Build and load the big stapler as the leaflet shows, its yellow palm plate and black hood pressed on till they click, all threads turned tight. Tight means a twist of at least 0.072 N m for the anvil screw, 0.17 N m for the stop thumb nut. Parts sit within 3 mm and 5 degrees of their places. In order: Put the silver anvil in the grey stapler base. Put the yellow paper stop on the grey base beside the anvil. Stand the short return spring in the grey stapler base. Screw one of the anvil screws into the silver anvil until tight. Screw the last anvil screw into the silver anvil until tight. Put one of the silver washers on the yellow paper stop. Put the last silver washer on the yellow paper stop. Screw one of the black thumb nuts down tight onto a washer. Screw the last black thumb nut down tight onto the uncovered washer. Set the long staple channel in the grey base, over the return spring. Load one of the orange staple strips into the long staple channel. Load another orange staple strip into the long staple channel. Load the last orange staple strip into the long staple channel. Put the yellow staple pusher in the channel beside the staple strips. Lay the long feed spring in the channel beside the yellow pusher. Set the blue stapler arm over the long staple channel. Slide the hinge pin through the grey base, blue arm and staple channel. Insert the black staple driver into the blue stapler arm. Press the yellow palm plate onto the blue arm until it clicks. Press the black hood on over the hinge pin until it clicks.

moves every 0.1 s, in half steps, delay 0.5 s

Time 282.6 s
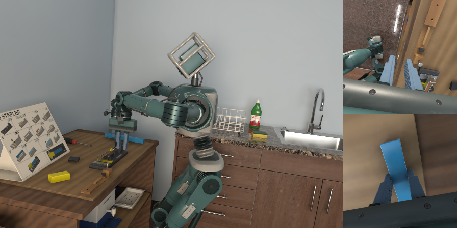C511 R419638722500600501527498596030e481556755 L455604557500600500402500522019e508550504

R517452391498550499500
R518462387500552500500e452466436
R517476384500554500500
R517488381500556500500
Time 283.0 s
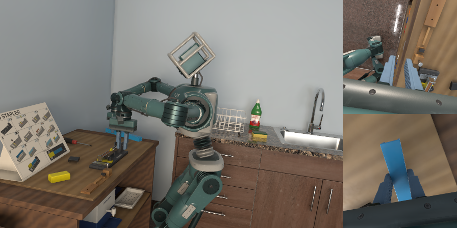C511 R422625702499600502556499583030e477549751 L455604557500600500402500522019e508550504

R517498381500556500500
R518502380500556500500
R519504378500556500500e463492397
R518506380499556502500e472494396
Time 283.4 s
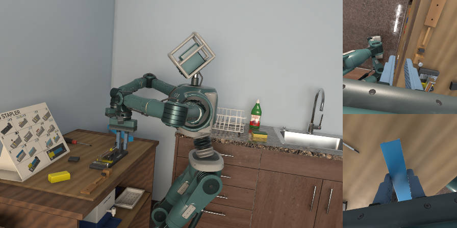C511 R425616678499600503583499556030e467543740 L455603557500600500402500522019e508550504

R515510395499550502500e479502406
R512516415498540499500e486510421
R507518446498526499500
R504516474497512500500
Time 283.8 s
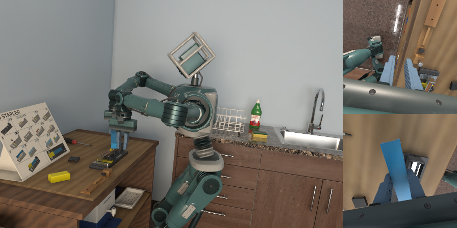C511 R429616652500600506599499516030e456540719 L455604557500600500402500522019e508550504

R500508490497504500500
hold
hold
hold
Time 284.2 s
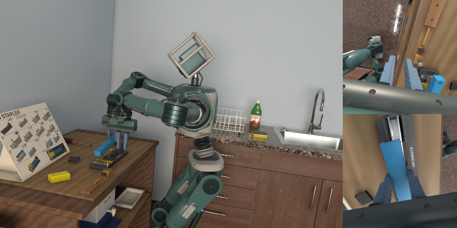C511 R432619631502600506598499481030e451540698 L455604557500600500402500522019e508550504

R499502502
R498506503
R498510503
R497510500
R500512500
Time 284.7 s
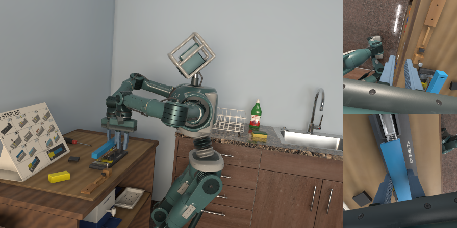C511 R432621629502600506598499478030e451541694 L455604557500600500402500522019e508550504

R501516498497500500500
R503518500496500502500
R502516501495500504500
R500512500493500503500
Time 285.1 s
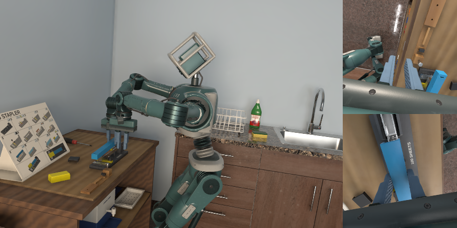C511 R432622629502600506598499478030e451542694 L455604557500600500402500522019e508550504

R500508500492500501500
hold
hold
hold
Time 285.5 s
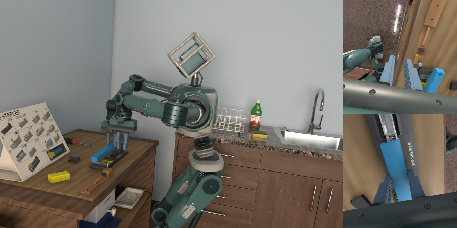C511 R432626629502600505598500478030e450544694 L455604557500600500402500522019e508550504

R500498500
hold
R502498504
R504498505
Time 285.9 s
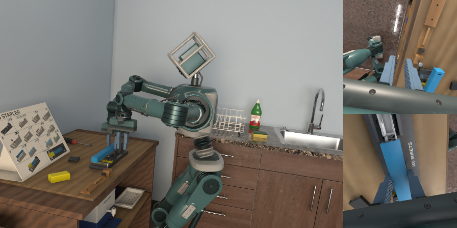C511 R432628629500600501598500478030e450545696 L455604557500600500402500522019e508550504

R501498506
R501498506
R502498504
R500498503
hold
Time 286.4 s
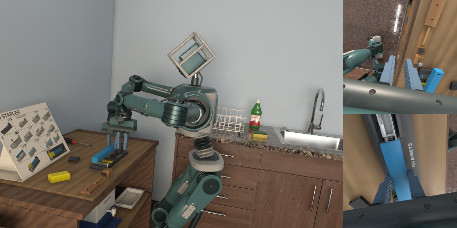C511 R433628630500600501598500478030e450545697 L455604557500600500402500522019e508550504

hold
hold
R502498504
R503498507
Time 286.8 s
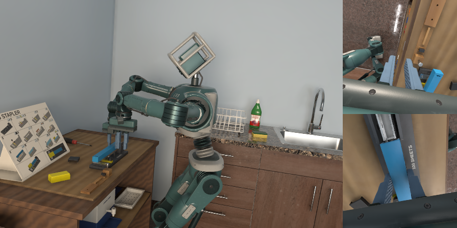C511 R433628631500600501598500478030e450545698 L455604557500600500402500522019e508550504

R502500514497500500500
R504502518
R505502524497500500500
R506502526
R507502527
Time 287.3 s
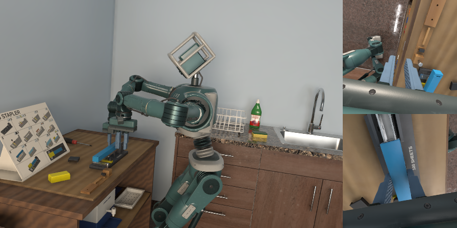C511 R433628632501600501598500478030e450545699 L455604557500600500402500522019e508550504

R507500525
R503500520
R502500514
R501500508
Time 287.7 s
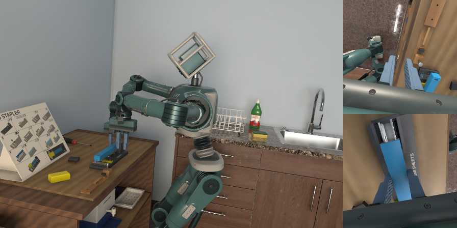C511 R434629636500600500598500478030e451545703 L455604557500600500402500522019e508550504

R502500504
hold
R500498500
hold
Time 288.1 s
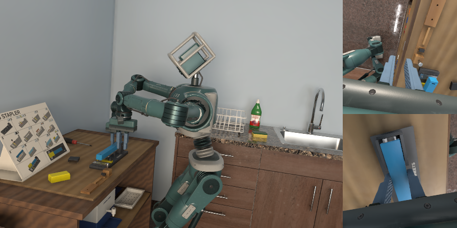C511 R435629641501600500598500478030e452544708 L455604557500600500402500522019e508550504

hold
R500500500500500500510
R500500500500500500508
hold
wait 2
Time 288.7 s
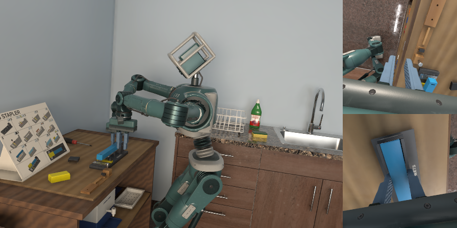C511 R435630642500600500598500478030e452545709 L455604557500600500402500522019e508550504

hold
R500490500 L491508509512508497500
R500478503 L482516519527516493505
R504462515 L469528532543524484500e482506504
R508452533 L460538545558532478507e458508514
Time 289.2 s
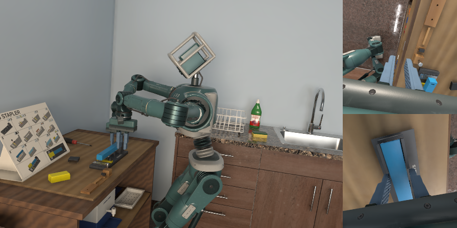C511 R435630642500600500598500478038e452545709 L455604557500600500402500522019e508550504

R513454561 L455542552565538471500
R518460584e540472581 L455542549568540468500
R521464601500500500500e554474596 L458538544562538466500
R522468607 L464536536551534467500
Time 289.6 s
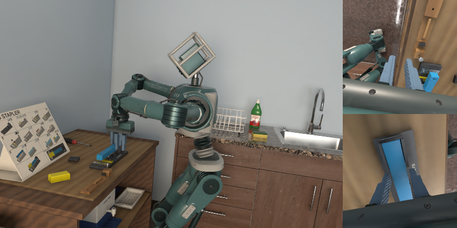C511 R436626643500600500598500478038e452543710 L453606560505599513405500530024e508551504

R524472611 L475530524533522475500
R524472611 L486522512518512486500
R525470609 L495510504
R525470609500500500500e591518578
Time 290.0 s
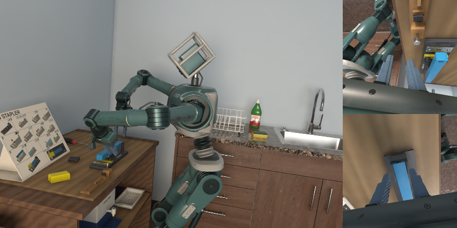C511 R439616657500600500598500478038e458537723 L443615570535578552417501556027e493555510

R523476605e593524570
R521480594 L500500500500500500500
R514488572
R509494549
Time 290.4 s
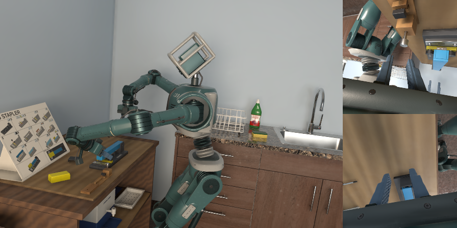C511 R444610681500600499598500478038e474537745 L439621574555558560427500568027e477565522

R504498525
hold
hold
hold
